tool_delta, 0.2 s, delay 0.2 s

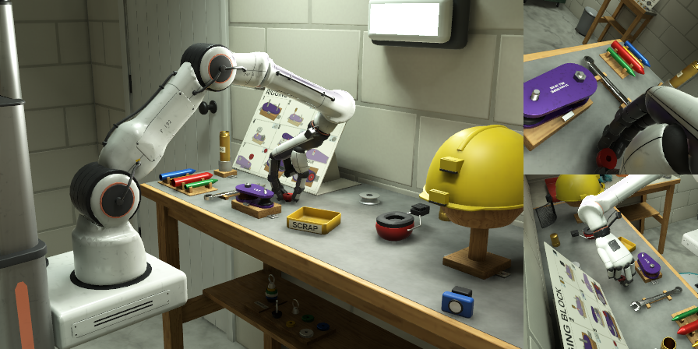R 73 511 1670, 0 100 0, -82 0 57, 21, tips 21 45 176, 34 88 178, 8 88 177, -15 61 79, -31 60 72. Base. Camera 533, 0 26 96, 100 1 0

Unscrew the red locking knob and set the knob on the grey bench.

R500500501500500500501t500499500i500501500m500501500r500500500l501500501 B500500500
